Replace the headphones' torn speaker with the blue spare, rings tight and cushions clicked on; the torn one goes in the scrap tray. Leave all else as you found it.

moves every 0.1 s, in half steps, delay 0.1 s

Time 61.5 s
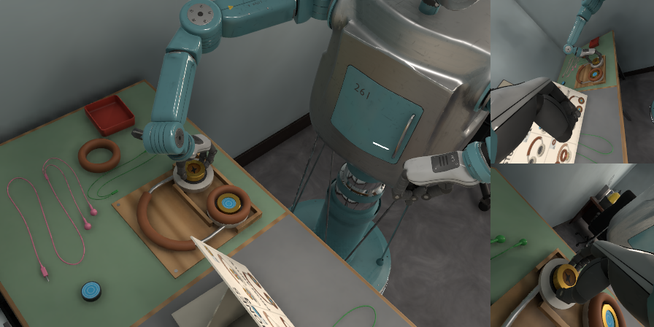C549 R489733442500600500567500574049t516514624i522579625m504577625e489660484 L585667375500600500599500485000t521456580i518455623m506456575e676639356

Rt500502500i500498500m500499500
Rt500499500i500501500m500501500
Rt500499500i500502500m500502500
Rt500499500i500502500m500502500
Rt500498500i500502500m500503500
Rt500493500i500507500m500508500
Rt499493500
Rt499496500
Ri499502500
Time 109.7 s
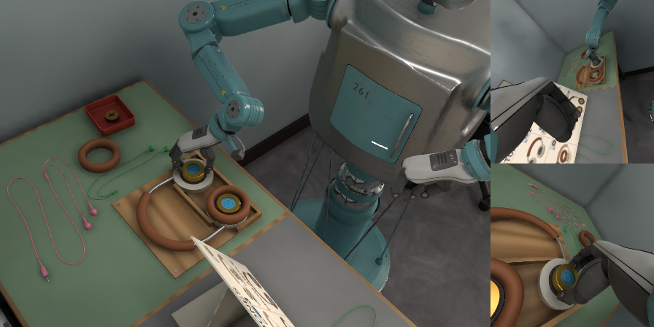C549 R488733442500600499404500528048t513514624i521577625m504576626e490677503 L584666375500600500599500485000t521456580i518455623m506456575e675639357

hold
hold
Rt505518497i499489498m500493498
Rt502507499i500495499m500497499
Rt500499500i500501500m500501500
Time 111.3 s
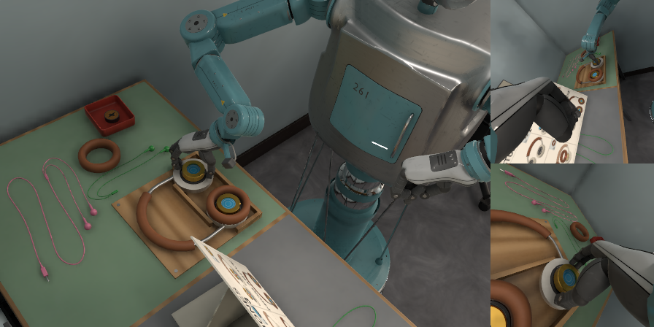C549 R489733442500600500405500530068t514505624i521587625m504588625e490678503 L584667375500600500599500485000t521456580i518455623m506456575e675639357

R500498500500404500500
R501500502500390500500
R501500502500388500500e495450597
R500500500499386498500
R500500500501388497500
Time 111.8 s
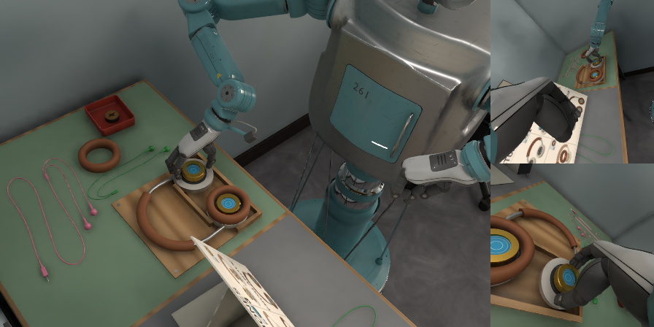C549 R489733442500600501420500440068t515505624i521587625m504588625e487665527 L584667375500600500599500485000t521456580i518455623m506456575e675640357

R498498501499400498500e505458545
R498498501499418498500
R497498499499428498500
R499500498499432498500
R497500499498434501500
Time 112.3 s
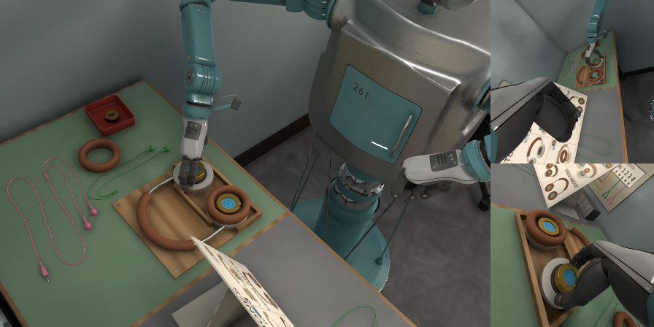C549 R489733442501600501482501402068t515505624i521587625m504588625e488658532 L584666375500600500599500485000t521456580i518455623m506456575e675639357

R498500501498436501500
R500500500500436500500e492496471
R502498499500430500500
R502498499500422500500
R502500499499416498500e492516444
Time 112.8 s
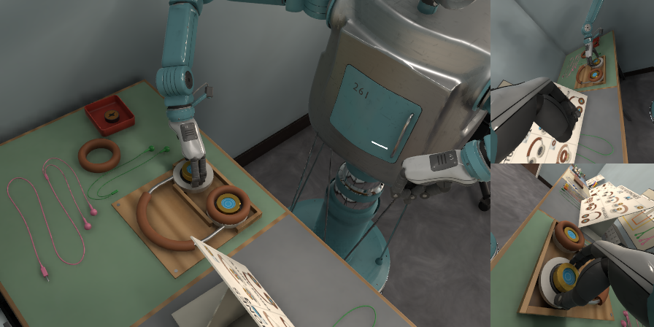C549 R488733442499600501547501412068t515505624i521587625m504588625e485657525 L584666375500600500599500485000t521456580i518455623m506456575e675639357

R502500499499404498500
R501500497500392500500
R502500499500386500500e499512395
R502500499501386502500
R500500500501388502500
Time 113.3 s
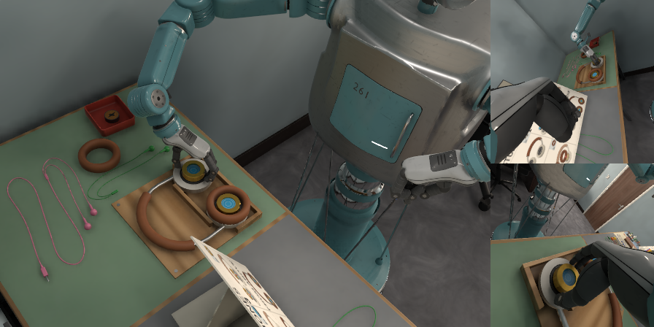C549 R489733442501600499599499485068t515505624i521587625m504588625e485661501 L584667375500600500599500485000t521456580i518455623m506456575e675640356

R500500500501388502500e518498408
R498500501501386502500
R498500501501400502500
R498502501502442504500
R497500499501480502500
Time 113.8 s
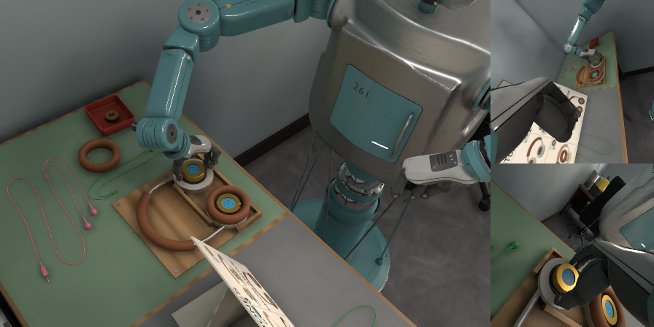C549 R489733442501600500574500568068t515505624i521587625m504588625e488661485 L584667375500600500599500485000t521456580i518455623m506456575e675639357

hold
R500502500
hold
hold
hold
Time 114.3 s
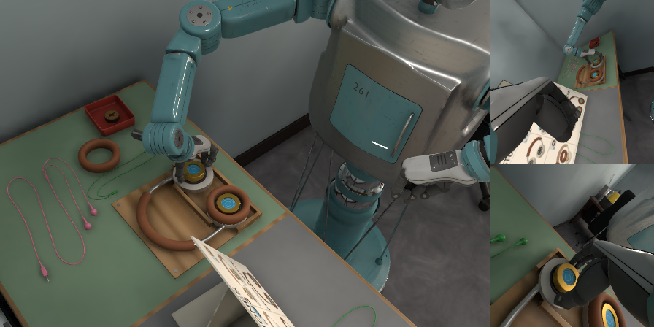C549 R489733442500600500568500574068t515505624i521587625m504588625e489661484 L584667375500600500599500485000t521456580i518455623m506456575e675639357

R500502500
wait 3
Rt501505500i500496500m500496500
Rt501511500i500490500m500491500
Rt501504500i500498500m500499500
Rt501516499i500490500m500495500
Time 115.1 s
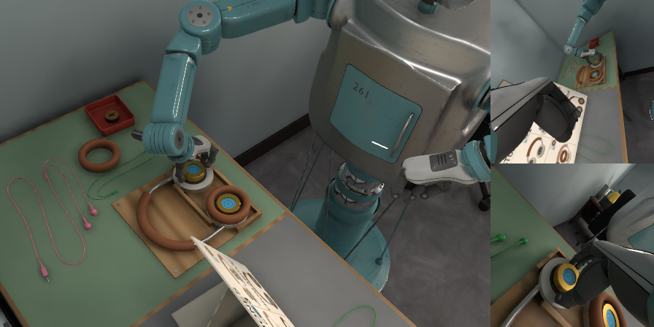C549 R489733442500600500568500574056t515511624i521582625m504582625e489661484 L584667375500600500599500485000t521456580i518455623m506456575e675639357

Rt502532493i499480496m501490498
Rt504547484i499469492m501483496
R501500502500506500500t504544485i499469492
R501500502500528500500i499468492m500485497e495494512
R500500500500554500500t503539487i499472493m500486497
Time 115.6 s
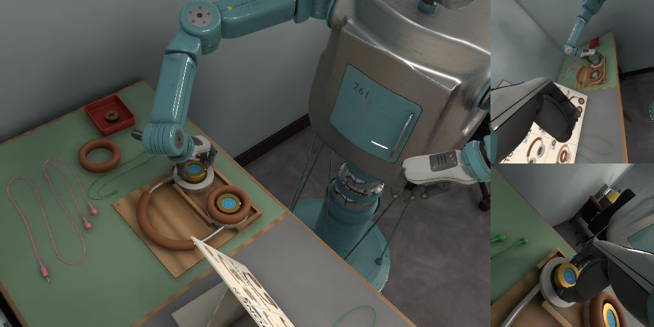C549 R489733442500600500569500573048t516517624i521580625m504579624e489661484 L584667375500600500599500485000t521456580i518455623m506456575e675639357

R500500500500582500500t503533490i499476495m500489498
R502500499500602500500t502526494i500481497m501492499
R502500499500610500500t501518497i500487499m501495500e482498588
R502500499500612500500t500513498i500490499m501497500
R499500498500612500500t500509499i499493499m500498500
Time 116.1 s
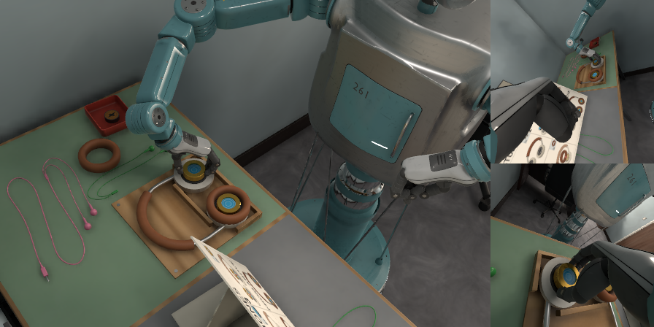C549 R489733442500600500600500506049t515516624i522580625m504579625e485661499 L584667375500600500599500485000t521456580i518455623m506456575e675639357

R499502498500614500500t501508499i499494499m500499500e500488601
R499502498498614501500t501512499i499492499m500498500
R500502500498606501500t502520497i499488499m500496500e508472581
R500502500500586500500t504530494i499482497m500493499
R499502498500570500500t504532492i499480496m500492498
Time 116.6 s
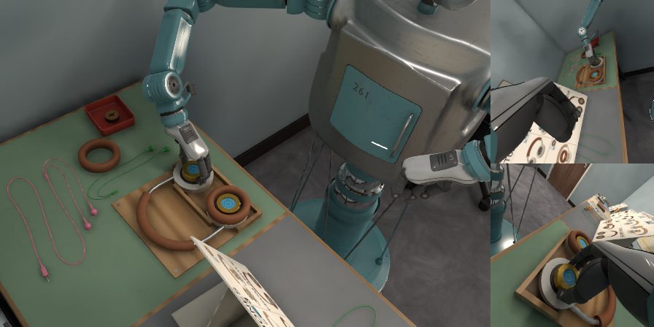C549 R489733442499600501558501418050t514514624i522579625m505579625e485657523 L584666375500600500599500485000t521456580i518455623m506456575e675639357

R499502498500562500500m500491498
R500502500500558500500t504528494i499482497m500492499e502480513
R502502499499556498500t504527494
R502502499499556498500t505524495i499484497m500493499
R500502500500556500500t505521496i499487498m500495499
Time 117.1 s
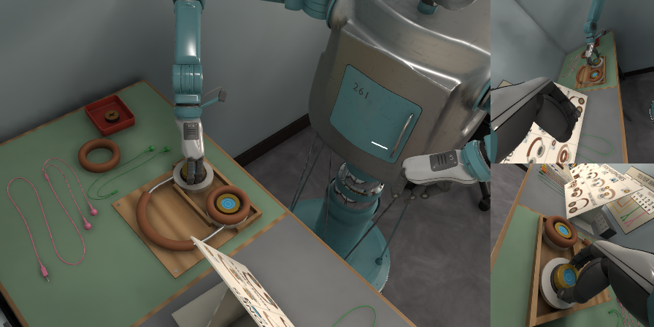C549 R489733442500600500505500400049t514515625i522579625m504578625e486652530 L584666375500600500599500485000t521456580i518455623m506456575e675639357

R499502498502562499500t505517497i499489498m500496499
R499502498502578499500t504516498i499490499
R499502498500592500500t504517498e496528471
R499500498499602503500t504522496i499487498m500495500
R498500496501610502500t504525495i499485497m500494499
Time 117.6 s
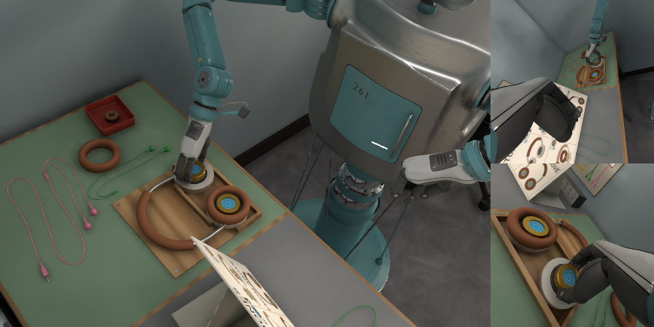C549 R489733442501600500437501422049t515514625i521579626m504578625e486660526 L584666375500600500599500485000t521456580i518455623m506456575e675639357

R498502496500614500500t504525495i499484497e494540404
R499502498500616500500
R500500500501616502500
R500500500503610501500e514538408
R502500499503572501500
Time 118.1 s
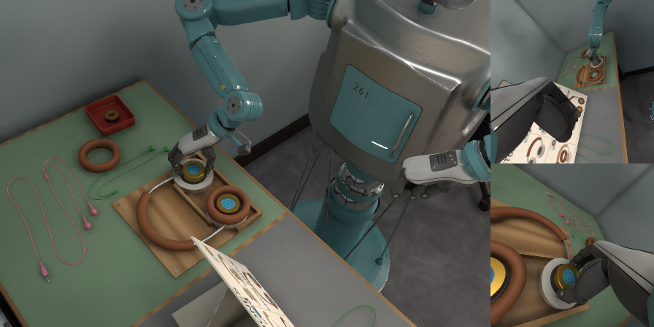C549 R489733442500600499401500513049t515515624i521579625m504578625e487670503 L584667375500600500599500485000t521456580i518455623m506456575e675639357

R502500499502530499500
R500500500502508499500
R500500500
hold
Rt504519497i500487499m500495500
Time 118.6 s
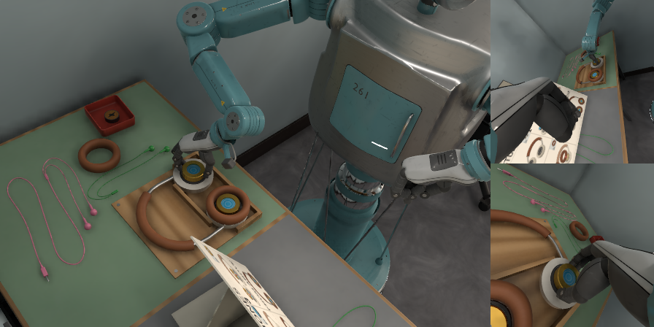C549 R489733442500600499406500535049t515515624i521579625m504579625e487671499 L584666375500600500599500485000t521456580i518455623m506456575e675639357

Rt501507500i500495500m500498500
Rt500499500i500501500m500501500
Rt500499500
Rt500499500i500502500m500502500
Rt500498500i500502500m500503500
Rt500494500i500505500m500506500
Rt500492500i500507500m500508500
Rt500494500i500505500m500505501
hold
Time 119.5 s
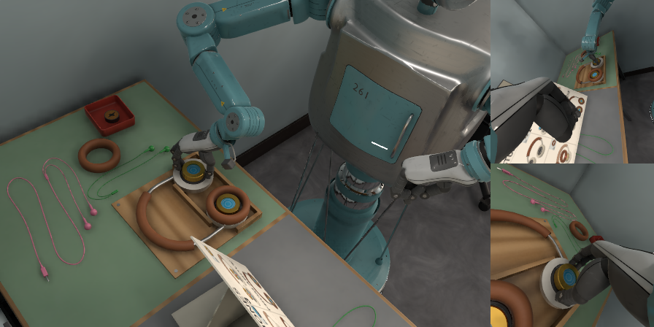C549 R489733442500600500406500535062t515508625i521586626m504585625e487671499 L584667375500600500599500485000t521456580i518455623m506456575e675640357

R500500500500498500500m501500500
R500500500500478500500
R500500500500454500500
R498500501500426500500
R500500500500402500500e489462580
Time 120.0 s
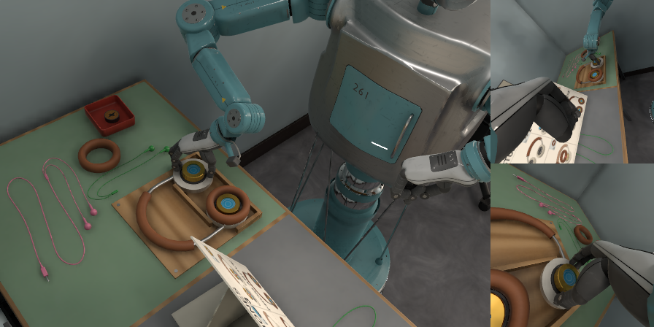C549 R489733442500600500402500519067t515505625i521588626m504587625e487670503 L584667375500600500599500485000t521456580i518455623m506456575e675640356

R500500500500390500500
R501500502499388498500
R501502502499386498500
R501500502499388498500e507458572
R500498500500404500500
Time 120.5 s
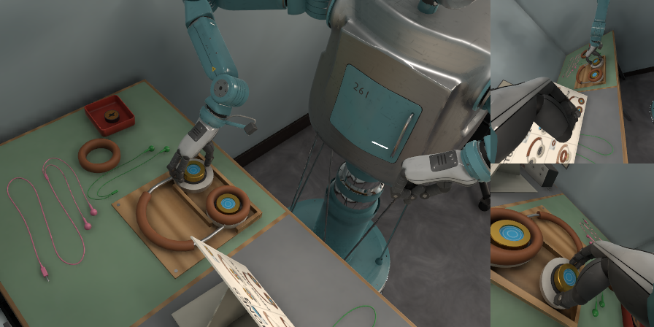C549 R489734442500600501428501430067t515505625i521588626m504587625e486661525 L584667375500600500599500485000t521456580i518455623m506456575e675639357

R499498498499420498500e499462516
R499500498499430498500
R497498499499436498500
R498500501500442500500
R497500499498446501500
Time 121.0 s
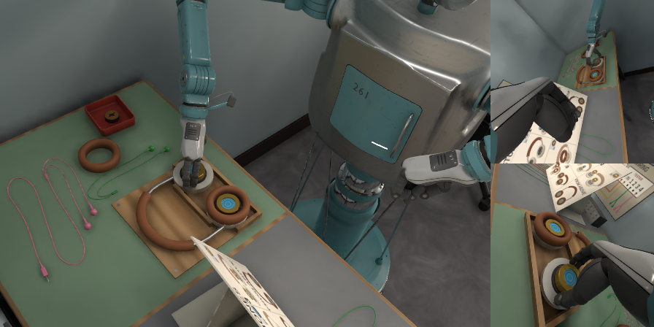C549 R489734442501600501494501400068t515505625i521588626m505588625e486651529 L584666375500600500599500485000t521456580i518455623m506456575e675639357

R499500498500448500500e497508486
R500500500500442500500e499532489
R503500501500428500500e500548482
R503500501500416500500
R502500499499406498500
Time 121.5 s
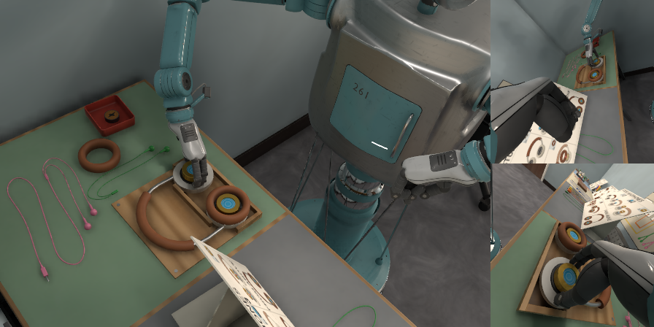C549 R489734442500600501553501415068t515505625i521588626m504588625e485657523 L584666375500600500599500485000t521456580i518455623m506456575e675639357

R501500497500396500500
R502500499500388500500
R500500500500386500500
R498500501501386502500e510504396
R500500500501386502500e514492399
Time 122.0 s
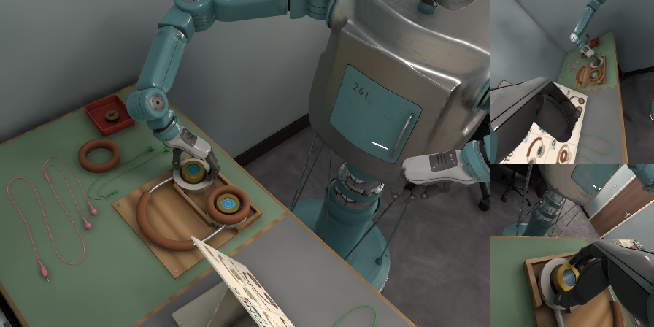C549 R489734442501600499599499485068t515505625i521588626m505588625e485662504 L584667375500600500599500485000t521456580i518455623m506456575e675639357

R498498501502386504500
R498500501502388504500e518486424
R496500502502420504500
R497500499501464502500
R498500501
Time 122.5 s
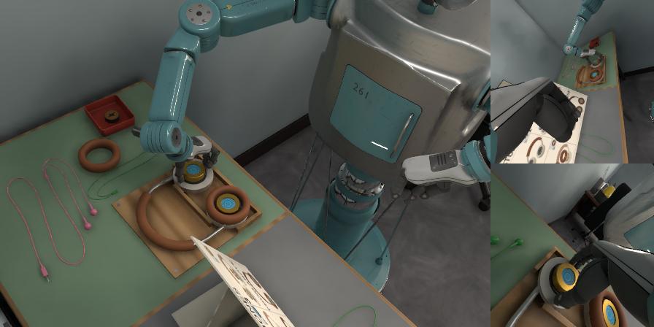C549 R489733442500600500568500573068t515505625i521588626m504588625e488660484 L584667375500600500599500485000t521456580i518455623m506456575e675639357

R498500501
hold
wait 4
Rt500503500i500497500m500496500
Rt500504500i500496500m500495500
hold
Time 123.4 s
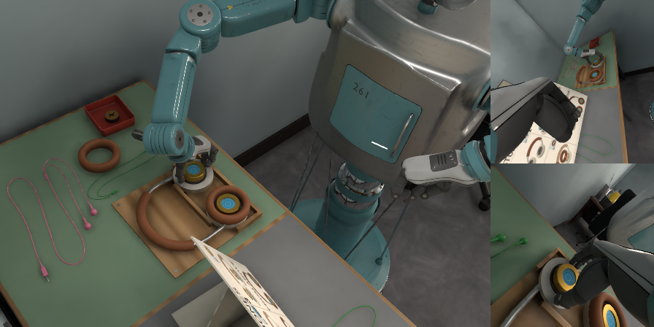C549 R489733442500600500568500574065t515506625i521587626m505586625e488660484 L584667375500600500599500485000t521456580i518455623m506456575e675639357

Rt500504500i500496500m500495500
Rt500504500i500496500m500495500
Ri500496500m500495500
Rt500504500i500495500m500495500
Rt500504500i500495500m499500500
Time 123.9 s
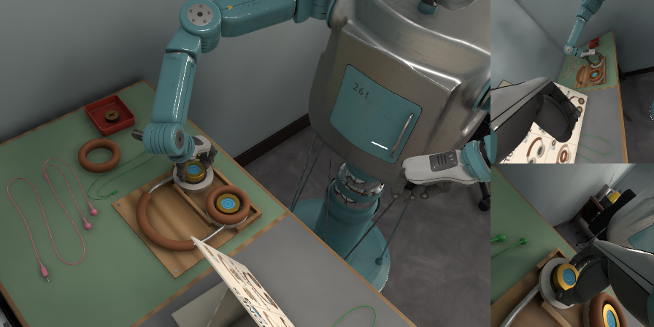C549 R489733442500600500568500574054t515512625i521581626m505580625e488660484 L584666375500600500599500485000t521456580i518455623m506456575e675639357

Rt500501500i500499500m500499500
R499500498t501513499i500492499m500495499
Rt502526495i499484497m500491498
Rt502532492i499478495m500488497
R500500500500506500500m500487497
R500500500500528500500t502532492i499477495m501485496
R500500500498554501500t503532492
R500500500498582501500m501487497
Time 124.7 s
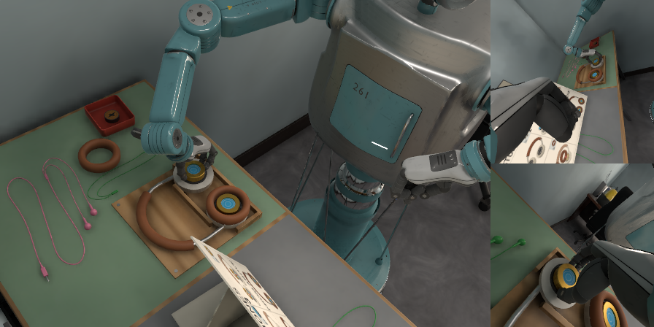C549 R489733442500600500573500568048t514515624i522578625m504577625e488660485 L584667375500600500599500485000t521456580i518455623m506456575e675639357

R500500500500600500500e482500567
R500500500500608500500
R500500500500610500500
R500500500500610500500e492492598
R500500500500610500500
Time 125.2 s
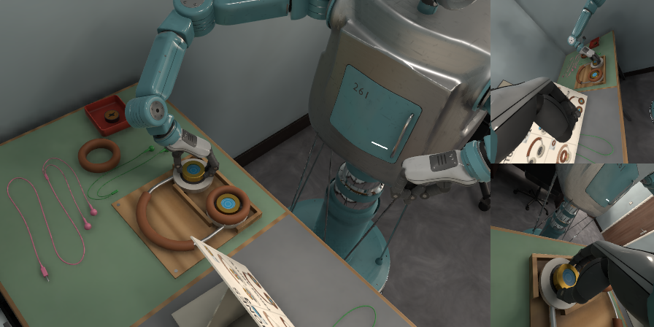C549 R489733442500600500599500487048t514515625i522578625m504577625e484661503 L584667375500600500599500485000t521456580i518455623m506456575e675639357

R500502500500610500500
R498502501500604500500t504533491m500488497e507478580
R498502501500586500500
R499502498500572500500e505472536
R499502498501564502500
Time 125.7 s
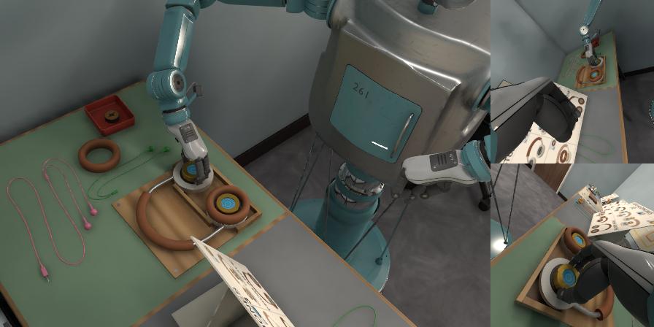C549 R489733442500600500543500410048t514514624i522578625m504577625e486655527 L584667375500600500599500485000t521456580i518455623m506456575e675639357

R500502500501560502500
R500500500500558500500e502486513
R500502500501556497500
R500502500502554499500
R500502500502562499500
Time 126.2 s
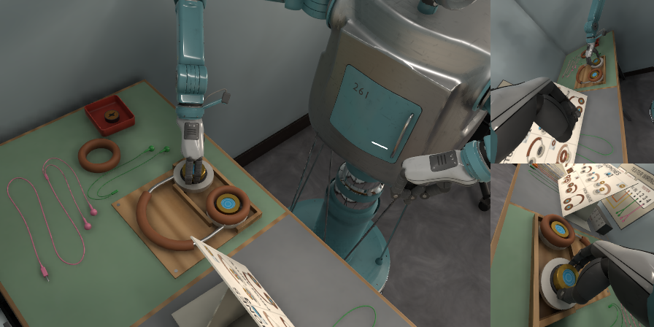C549 R489733442500600500497500400048t514514624i522577625m504577625e486652530 L584667375500600500599500485000t521456580i518455623m506456575e675639357

R497502499500576500500
R497500499500586500500
R496500497500596500500e494530452
R498500496500606500500
R499500498501612502500t506534491m501489498
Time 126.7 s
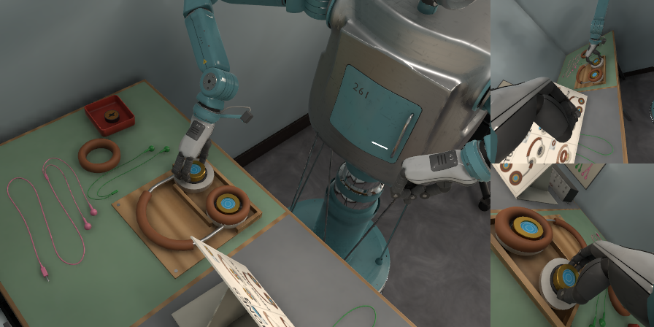C549 R489733442501600500434500425048t514514624i522577625m504576625e486659527 L584666375500600500599500485000t521456580i518455623m506456575e675639357

R499500498502608499500e498536403
R499500498502594499500
R500500500502576499500
R500500500502562499500
R500500500502550499500e508514458
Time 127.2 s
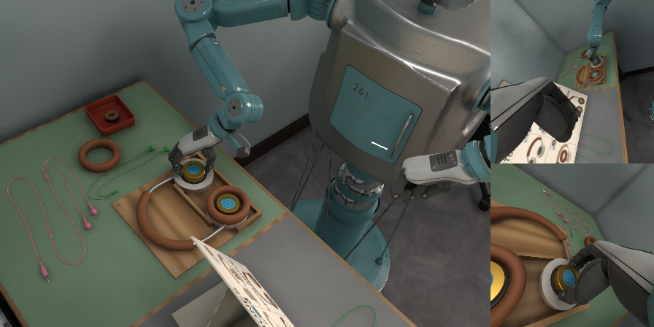C549 R489733442500600499400500507048t510514624i522577625m505577625e486669504 L584666375500600500599500485000t521456580i518455623m506456575e675639357

R500502500502540499500t512534491
R500500500500532500500
R500500500499522498500t514534491m499487497
hold
R501502502t517534491
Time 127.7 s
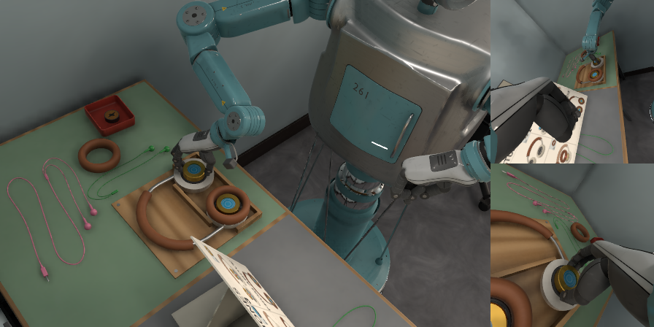C549 R489733441499600500406500533048t508514624i523576625m506578625e487671499 L584667375500600500599500485000t521456580i518455623m506456575e675639357

hold
R501502502502502499500t514526495i498484497m499489498
R501502502502488499500t505509499i499495499m500496499
R500502500499478498500t499500500i500501500m500501500
R500500500499484498500t498499500i500501500m500502500
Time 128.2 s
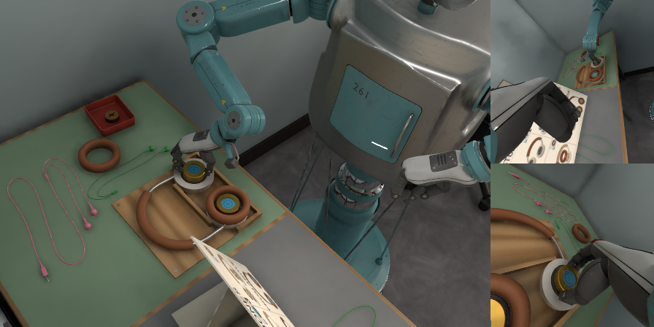C549 R489733442500600500403500524050t510513624i523578625m505578625e487670501 L584667375500600500599500485000t521456580i518455623m506456575e675639357

R500500500499494498500t498499500i500501500m500503500
Rt499498499i500502500m500503500
R500498500t500494499i500505500m500505500
R500484500t504490500i499511500m500510500
R496468500t505488501i499514500m500514500
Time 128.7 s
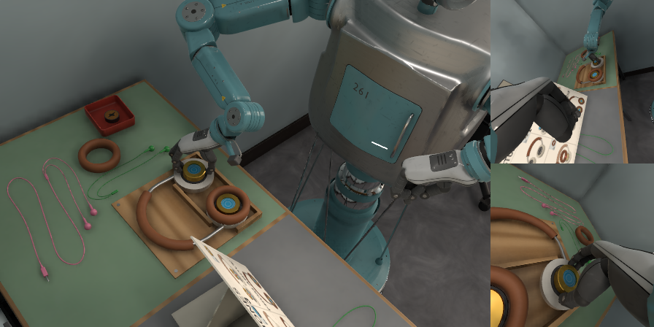C549 R489733442500600500402500521059t508509623i523582626m505583625e487670502 L584667375500600500599500485000t521456580i518455623m506456575e675639357

R478456505500498500500t505486501i499517500m499517500e490470516
R454456510500494500500t503486499i499514499m499518499e489462530
R426472517500490500500t502485496i499517495m499518496e490466547
R404490524500488500500t502487495i499513495m500514495e494474559
R394498525500486500500m500507497e498478557
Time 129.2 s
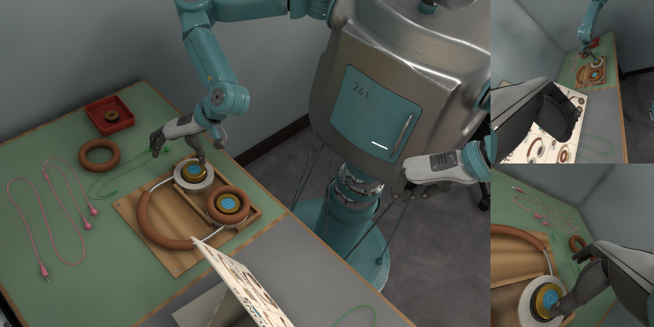C549 R477724444500600500401500516096t514488622i521606623m504609623e485663508 L584667375500600500599500485000t521456580i518455623m506456575e675639357

R392500526500486500500i500504498
R394500525498486501500t500498499
R394500525499486503500
R394500525499486503500
R395500524500486500500
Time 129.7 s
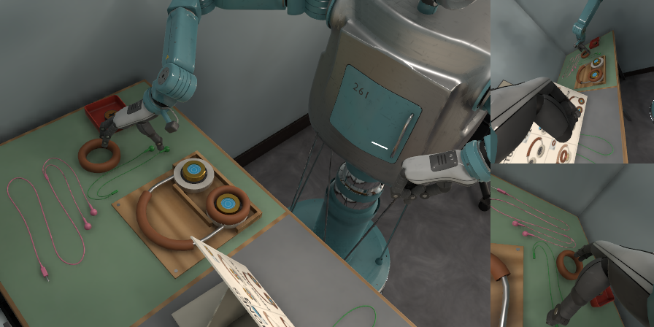C549 R449724451500600500400500503096t515481619i521613620m504613621e485659521 L584666375500600500599500485000t521456580i518455623m506456575e675639357

R404504524500486500500e500492504
R418512519498488501500
R447522511
R475530504
R494520501501498502500
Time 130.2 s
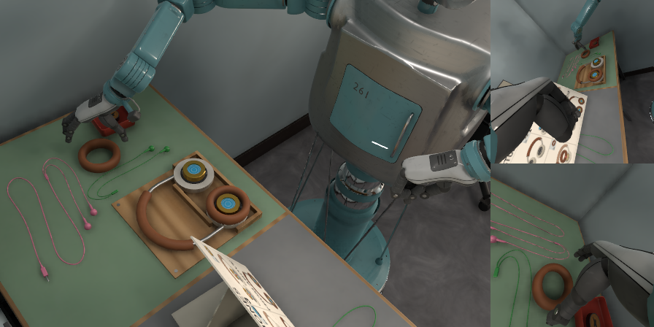C549 R428728456501600500400501494096t515481619i521613620m504613621e485659521 L584667375500600500599500485000t521456580i518455623m506456575e675639357

hold
R500500500
hold
hold
hold
R502512499
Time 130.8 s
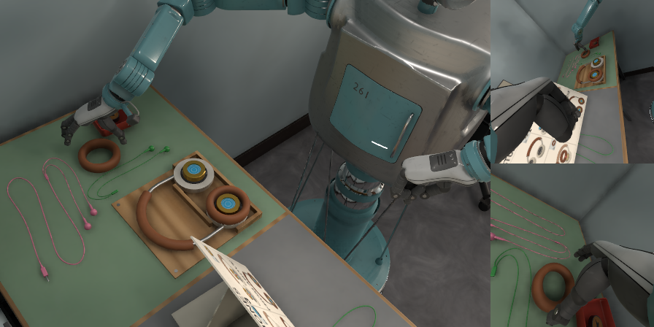C549 R428729456500600500400500493096t515481619i521613620m504613621e485660521 L584667375500600500599500485000t521456580i518455623m506456575e675639357

R502524499
R502538499
R502542499
R502538499
R500528500
